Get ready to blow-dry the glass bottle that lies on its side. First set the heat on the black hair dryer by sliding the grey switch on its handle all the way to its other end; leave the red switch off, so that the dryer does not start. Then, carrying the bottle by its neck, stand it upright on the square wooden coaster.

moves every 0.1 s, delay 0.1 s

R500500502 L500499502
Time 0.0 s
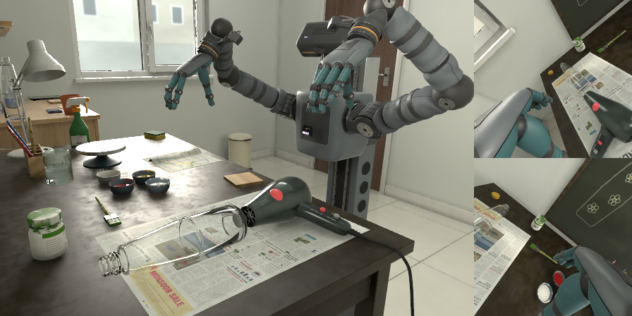C516 R467527485500600500419500442096t515488623i521606624m504606625r487607622l472604602e489511559 L548520430500600500581500558096t515512623i521394624m504394625r487393622l472396602e620514448

Lt507496501i500497499m500499500
Lt537473501i501491496m500491499r500496499
L501500501t558443487i503475486m500478495r499487495l497496497
Lt549419467i505470479m500461483r496472485l494491493
Lt509413453i505473478m500465479r496470480l490484486
Lt485440464i503484485l491484485
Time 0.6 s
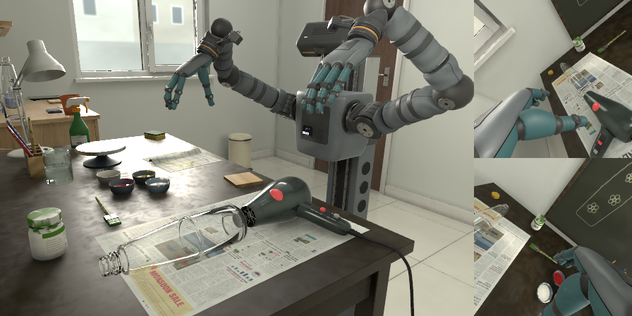C516 R467527486500600500419500442096t515488623i521606624m504606625r487607622l472604602e489511559 L548520430500600500581500558073t574459612i524373613m504369620r486378616l469393601e620514448

Li501495495m500492492r498491492l494492492
Lt488491496i499501501m500499499
Lt496506506i493526520m500521515r500511509l499501501
Lt492521512i490558527m500575519r503554521l502524513
Lt483535511i493579519m502601484r506592497l511563507
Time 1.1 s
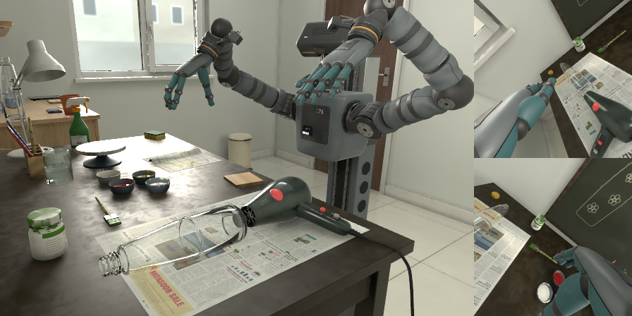C516 R467527486500600500419500442096t515488623i521606624m504606625r487607622l472604602e489511559 L548521430500600500581500558026t558400578i524366607m504353608r483360603l461382591e620514448

Lt471543500i497561506m502578454r507584457l515575477
Lt472537493m503533455r505545448l511550456
Lt482522493r502510468l507516464
Lt492508497i500504499m500501494l503501484
Lt496502497i500504499m500500498r500500497
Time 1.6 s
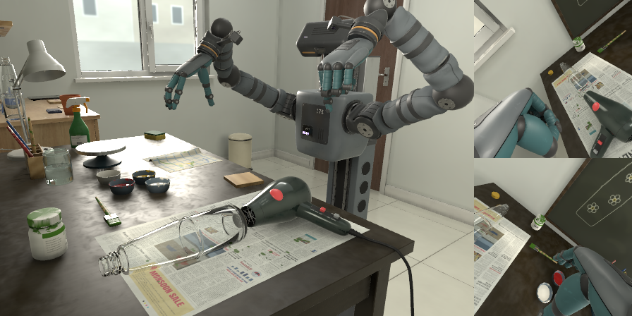C516 R467527486500600500419500442096t515488623i521606624m504606625r487607622l472604602e489511559 L548521430500600500581500558000t525453583i516446626m506456576r490460569l477462564e620514448

R506501499499499500500t500506501i500494501m500494500r500494500l500496502 L501502502500502500500t498502499i501504499
R513504495498499499500t500511501i500489501m500488500r500488500l500491504 L502506502501505501500
R520507491497498498500t500511501i500488501m500488500r500488500 L504511501502508501500
R527509488496496497500t500512500i500488500m500488500r500488500 L505515500502511501500
R533511485496496496500t500512500i500489500m500488500r500488500l501495503 L506519500503514501500
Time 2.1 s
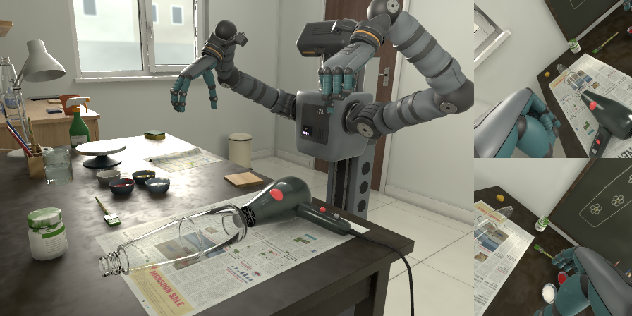C516 R472529483502600498420500440082t515498624i521595626m504596625r488596622l472597606e489512559 L549523431499600502585500553000t522456581i517451625m506456574r490460566l478462560e621517448

R536513483495496496500t500512500i500489500m500488500r500488500l501490503 L506522500504516502500t499500499
R538514482495495496500t500507500i500494500r500493500l500490503 L507523500504516502500
R538515483495495496500t500508500i500497500m500499500r500495500l500491501 L507522500504516501500
R538515483495495496500t500501500i500498500m500498500l500497500 L507522500504516501500
R537516483495495496500t500503500i500496500m500496500r500497500l500496500 L507523500504516501500
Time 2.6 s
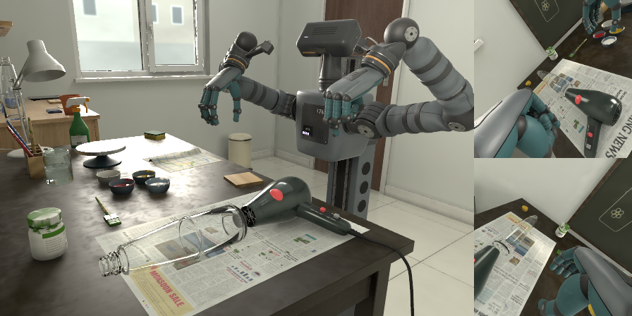C516 R492536473509599490425500433054t515513624i521581626m504582625r488581622l472585609e489516554 L552535430498600509597499526000t521456580i518452625m506456574r490460566l478462560e627527447

R535518483495496496500t500506500i500496500m500497500l500497500 L507523500503517502500
R532521485496496496500t501519497i500490499m500495499 L507523499503517502500
R526522488497497497500t500502500i500498500m500499500 L507523499504516501500
R521520491498498498500t500495500i500502500 L507522500504516501500
R515516494498499499500 L507522500504516501500
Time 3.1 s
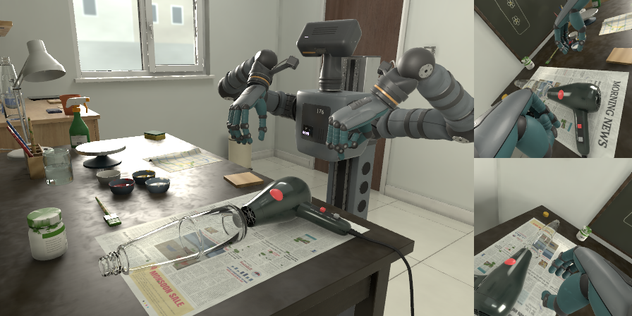C516 R511547464517597484431500428034t516526623i521573625m504577625r488578622l473580609e490522548 L556548429499599517600502495000t521456580i518452625m506456574r490460566l478462560e629533447

R511513496499499499500i500502500 L507523500504516501500
R506507498499499499500 L506522500503516502500
R503503500 L506521500503516502500
L506519501503514501500
L505516501502511500500
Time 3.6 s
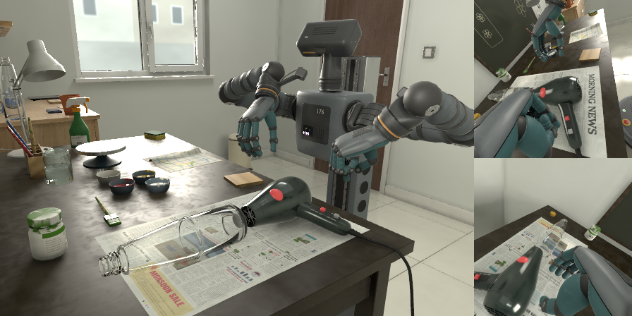C516 R516552462519596482432500427046t515517624i521577625m504577625r488578622l473580609e491525545 L560561429502597524594506466000t521456580i518452625m506456574r490460566l478462560e628535446

L503511501502509500500
L502508501502507501500
L502505501
L502502501500501500500
hold
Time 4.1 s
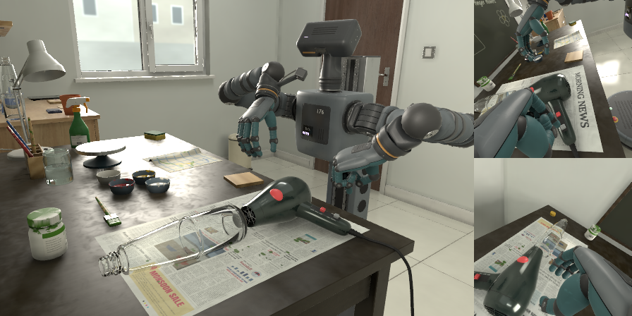C516 R516553462519596482432500427046t515517624i521577625m504577625r488578622l473580609e491525545 L561567429505596527587509452000t521456580i518452625m506456574r490460566l478462560e626535445

hold
hold
hold
R500499502 L500499502
L500498503
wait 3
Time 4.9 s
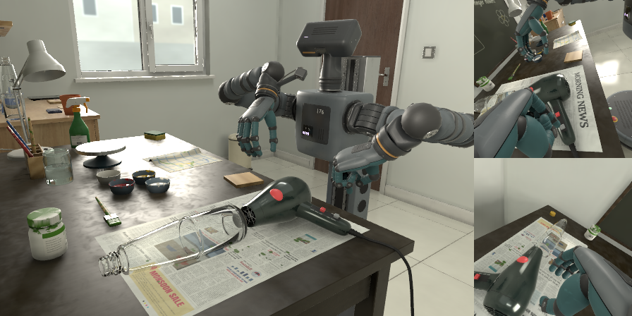C516 R516552462519596482432500427046t515517624i521577625m504577625r488578622l473580609e491525546 L562567429505596527587509452000t521456580i518452625m506456574r490460566l478462560e626535445

R500502502 L501502502
R500509502e500512498 L501509502e499505500
R501518502e500520498 L500518501e498513500
R501521501e501522498 L499520501e498518499
R500518501e501519498 L500518502e498519499
R500511502e502514498 L501511502e498515499
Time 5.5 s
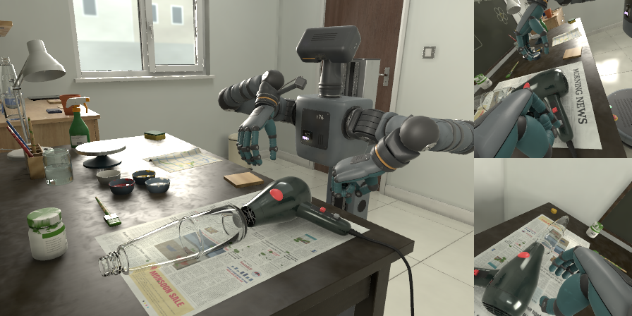C516 R516559462519596482432500427046t515517624i521577625m504577625r488578622l473580609e490532545 L562574429505596527587509452000t521456580i518452625m506456574r490460566l478462560e626540445

hold
hold
hold
hold
hold
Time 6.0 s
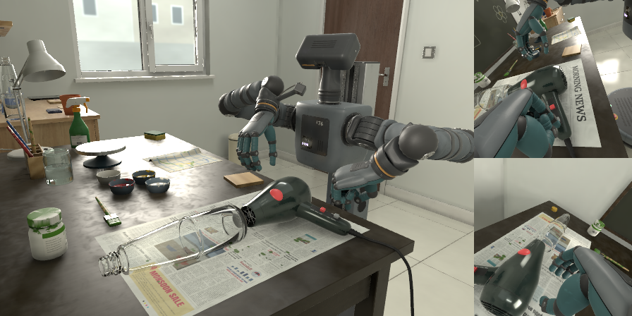C516 R516562462519597482432500427046t515517624i521577625m504577625r488578622l473580609e491535546 L562576429505596527587509452000t521456580i518452625m506456574r490460566l478462560e626544445

R501506500 L499502501
R502513499 L499504501
R502518498 L499505501
R503519498 L499506502
R504517497500500501500 L500506502
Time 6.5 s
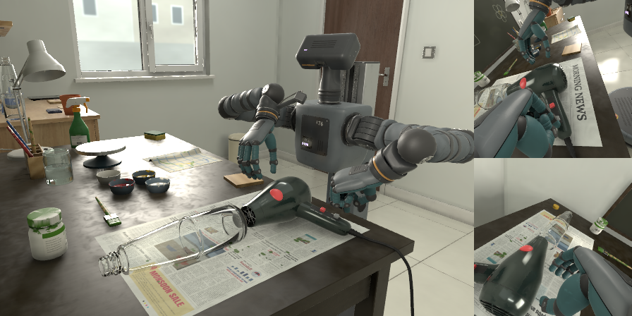C516 R517568461519596482432500427046t515517624i521577625m504577625r488578622l473580609e490538545 L561578429505596527587509452000t521456580i518452625m506456574r490460566l478462560e626544445

R504515498 L500505502
R503511498 L500504501
R503507499 L500503501
R502503500
hold
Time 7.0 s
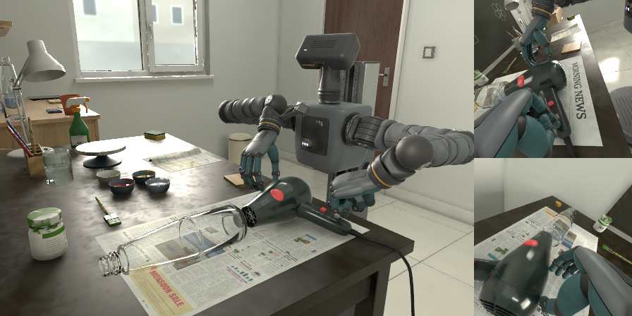C516 R518574459518597482432499427046t515517624i521578625m504577625r488578622l473580609e491541543 L561581429505596527587509452000t521456580i518452625m506456574r490460566l478462560e626545445

hold
hold
L500502502
Ri501499500 L500504502
L500505502
L499505502
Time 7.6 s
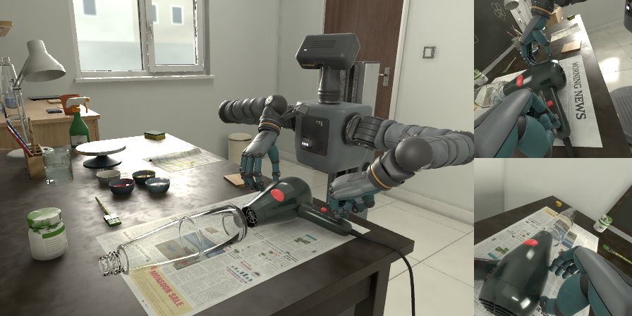C516 R518574459518597482432499427046t515517624i521578625m504577625r488578622l473580609e491541543 L561582429505596527587509452000t521456580i518452625m506456574r490460566l478462560e626545445

L499505503
L499505503
R500500501 L501499501
Li499498501
Ri501498500
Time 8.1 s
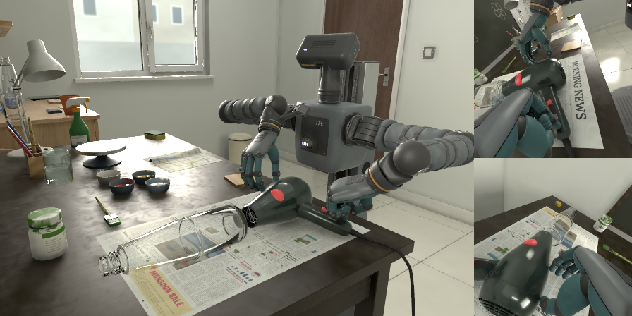C516 R518574459518597482432499427046t515517624i521578625m504577625r488578622l473580609e491541543 L560584430505596527587509452000t521456580i518453624m506456574r490460566l478462560e626546445

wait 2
Ri500499500 Li500501500
hold
L499498502i500499500
L497496504i500499500
L494495505
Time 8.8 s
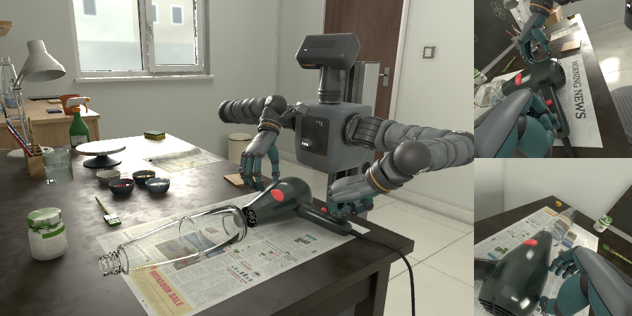C516 R518574459518597482432500427046t515517624i521577625m504577625r488578622l473580609e491541543 L560583430505596527587509452000t521456580i517454624m506456574r490460566l478462560e626546445

L492496506
L492497507i500498501
L492497507i499498501
L492498507i499497501
L494499506i499496501
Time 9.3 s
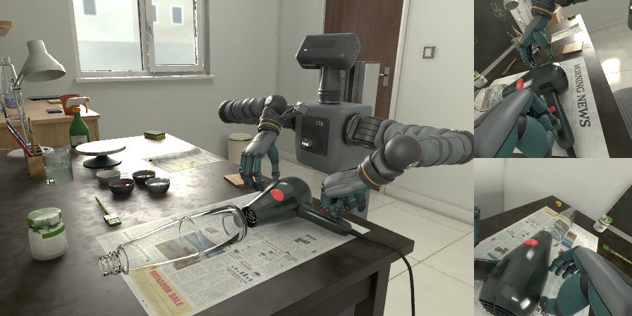C516 R518574459518597482432500427046t515517624i521577625m504577625r488578622l473580609e491541543 L556582432505596527587509452000t521456580i518456623m506456574r490460566l478462560e624545444

L496499504
Li498489504
Li498488505
Li498487505
Li498487505
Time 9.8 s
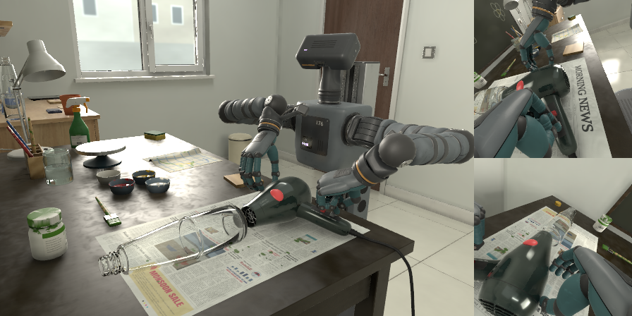C516 R518574460518597482431499427046t515517624i520578625m504577625r488578622l473580609e491541543 L555581433505596527587508452000t521456580i518459622m506456574r490460566l478462560e624544444

R502499501 L501501501i498487504
R501498502 L507501498i497486504
R499496504i502497500 L513501494i497486504
R497493506i502497499 L514495492i497487504
R496491506i501499499 L513489494i499495501
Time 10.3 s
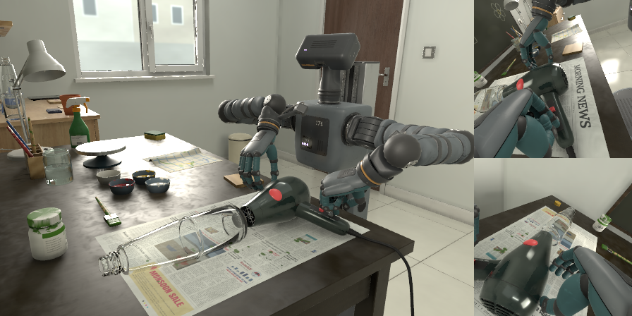C516 R517574460518597482432500427046t515517624i521577626m504577625r488578622l473580609e490541544 L557581432505596527587509452000t521456580i516448626m506456574r490460566l478462560e625545444

R497493505i499501500 L508491498i501506499
Ri499502501 L503497500i502513497
R500500501 Li501508498
hold
hold
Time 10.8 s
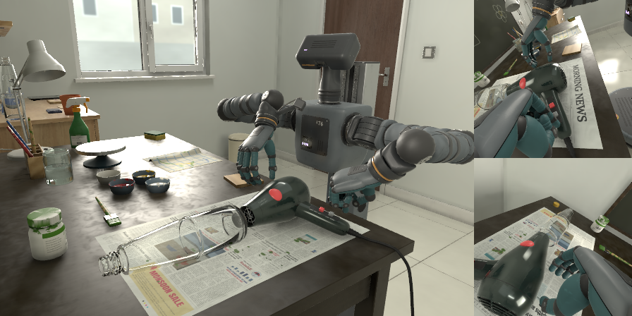C516 R516571462518597482432500427046t515517624i521577626m504577625r488578622l473580609e489540546 L561578429505596527587509452000t521456580i517452625m506456574r490460566l478462560e626545445

R500498502 L501498501
R498490504 L501490501
R495481508 L501481500499498500500
R489478517 L496475498500494500500
R482478526 L489474497500489501500
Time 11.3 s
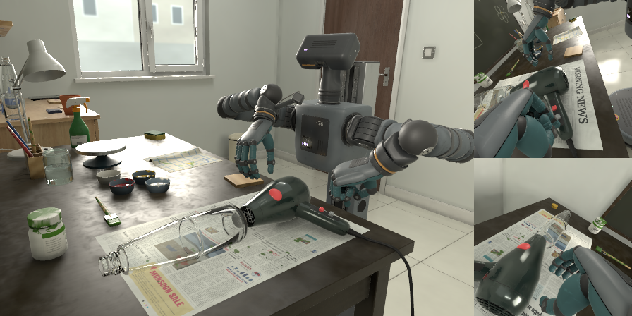C516 R514566464518597482432500427046t515517624i521577626m504577625r488578622l473580609e489538547 L561573429505596526588508454000t521456580i517452625m506456574r490460566l478462560e625544445

R477482535 L482478497500485502500
R474486541 L479482498501483502500
R472488543 L479485498501482502500
R472490543 L479486497500482503500
R473492543 L479486497500482503500
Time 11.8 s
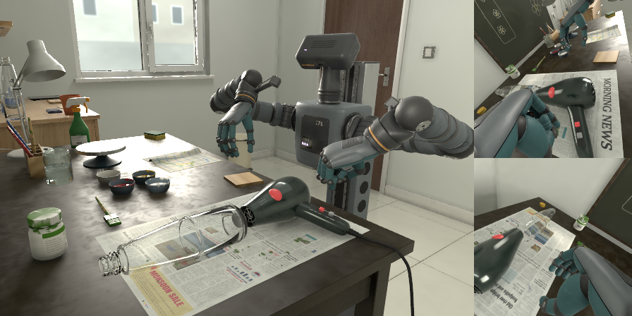C516 R500558483518597482432499427046t515517624i521577626m504577625r488578622l473580609e481536565 L550563426494596528598512482000t521456580i517452625m506456574r490460566l478462560e624542445

R473493543 L480487497500482502500
R472493543 L481490498500482502500e502495502
R472494543 L481494498500482502500
R472494544 L483497498500482502500
R472494543 L484499499500482502500
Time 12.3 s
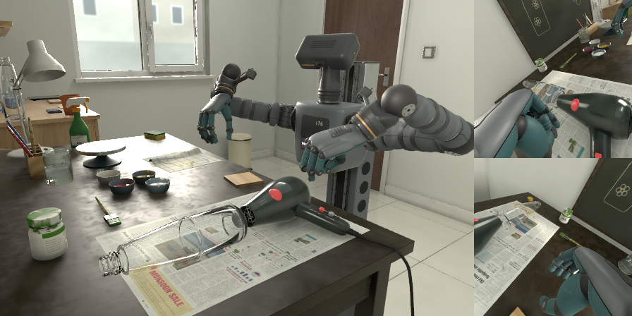C516 R484554506518597482432499427046t515517624i521577626m504577625r488578622l473580609e479540589 L539558424481595523598515516000t521456580i517452625m506456574r490460566l478462560e625540445

R473494541 L484499499500482503500
R475494539 L484500499500482503500
R478495534 L485500498501482503500
R482496528 L485499499501482502500
R487497521 L484500499500482502500
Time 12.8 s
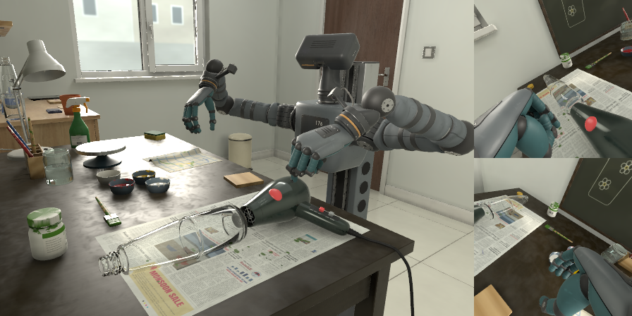C516 R469551526518597482432499427046t515517624i521577626m504577625r488578622l473580609e483543607 L530558422470594516586519548000t521456580i517452625m506456574r490460566l478462560e625540445

R491498515 L483500499500482502500
R496499508 L484500498501482503500
L484500498501482503500
L484500499500482502500e484485499
L484500499500482502500
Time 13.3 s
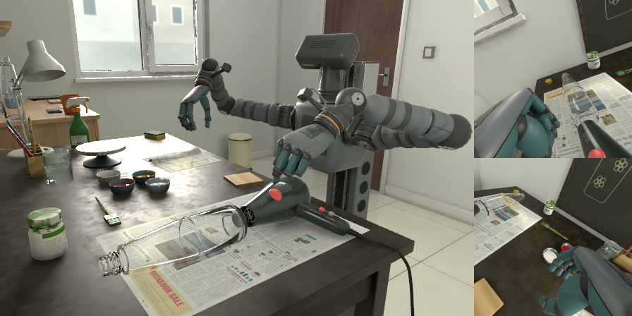C516 R466550531519597482432500427046t515517624i521577626m504577625r488578622l473580609e484544611 L520558420463593505564522573000t521456580i517452625m506456574r490460566l478462560e620536444

L484499499500481503500
L484500498501482503500
L484499498501482503500
L484499499501482502500
L484499499500482502500
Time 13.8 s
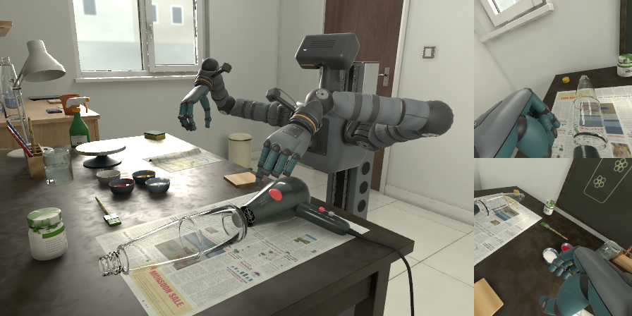C516 R466551531518597482432500427046t515517624i521577626m504577625r488578622l473580609e484544611 L510558418460591492535524591000t521456580i517452625m506456574r490460566l478462560e608529443

L483499499500482503500
L482501498500482503500e464487508
L482502498501482502500
L481504498501482502500
L479507497500482502500
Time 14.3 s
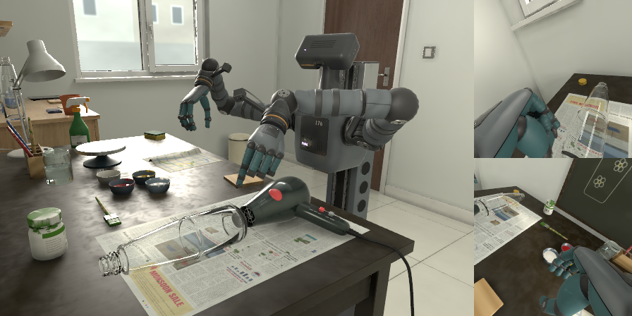C516 R466551531518597482432500427046t515517624i521577626m504577625r488578622l473580609e484544611 L500558416461590479502523597000t521456580i517452625m506456574r490460566l478462560e590522446

L477510497500482503500
L476511497500482503500
L477511497500483502500
L479510497500484502500
L482508498500486502500
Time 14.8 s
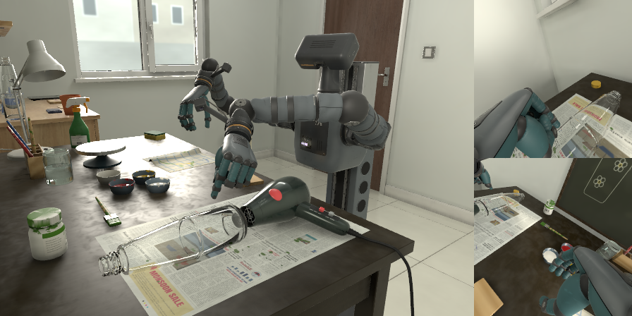C516 R466551531518597482432500427046t515517624i521577626m504577625r488578622l473580609e484544611 L487564413467588467469523592000t521456580i517452625m506456574r490460566l478462560e566525454

L485507498500489502500
L489505498500492501500
L494503498500494501500
L498501499
hold
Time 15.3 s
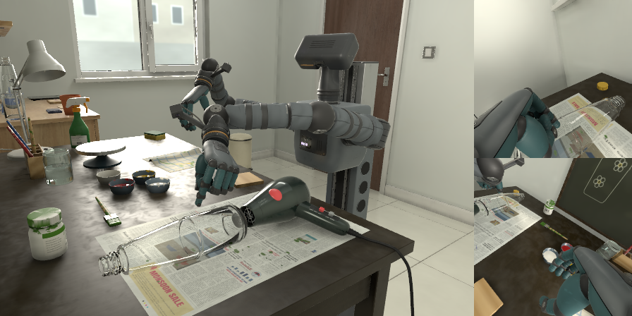C516 R466551531518597482432500427046t515517624i521577626m504577625r488578622l473580609e484544611 L480567412471588462453521586000t521456580i517452625m506456574r490460566l478462560e550532465

hold
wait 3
R502499499 L504500499
R502499498
hold
hold
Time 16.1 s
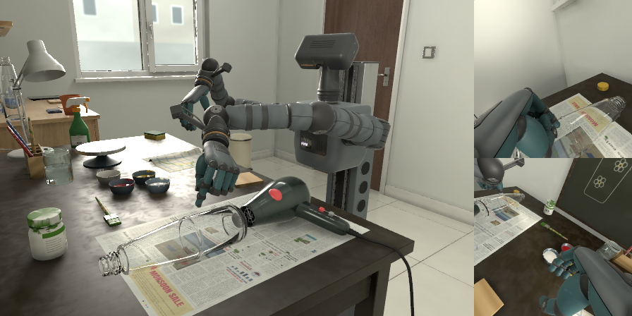C516 R466550531518597482432500427046t515517624i521577626m504578625r488578622l473580609e484544610 L481567411471588462453521586000t521456580i517452625m506456574r490460566l478462560e550532465

hold
Lt500500502i500498501
Lt500500513i499485504m500500510r500501503l500500501
Lt498515535i500468504m499493529r499499522l501502512
Lt495542541i501458501m498465546r497475549l499492536
Lt495553527i504462497m498445538r497448551l495460546
Lt497541508i503478496m499452519r498437529l493439530
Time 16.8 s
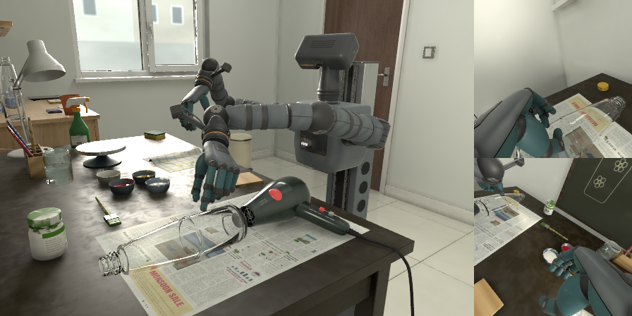C516 R466550531518597482432500427046t515517624i521577626m504577625r488578622l473580609e484544610 L481567411471588462453521586041t517481622i517414628m505437616r488450606l477461587e550532465

Lt499519499i503486497m500473504r500462507l496445505
Lt500507499m500486500r501483498l499475496
Lr500492498l501491496
Ll500496498
Ll499496498
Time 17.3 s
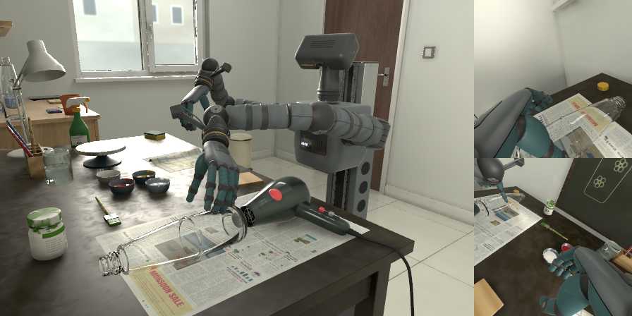C516 R466550531518597482432500427046t515517624i521577626m504577625r488578622l473580609e484544610 L481567411471588462453521586096t515512623i521394624m504394626r488395622l473399604e550532465

L502506499r500499500
L502514498
L502522497501500501500
L501526496
L500525497e496512502
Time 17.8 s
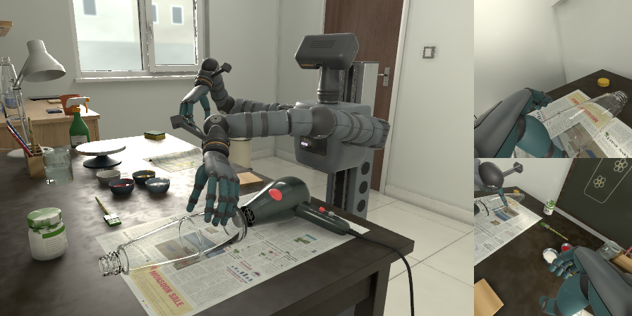C516 R466550531518597482432500427046t515517624i521577626m504577625r488578622l473580609e484544610 L481574410470588463453520586096t515512623i521394624m504394625r487393621l471396602e550535463

L500521498
L501516498
L502512498
L502506499
hold
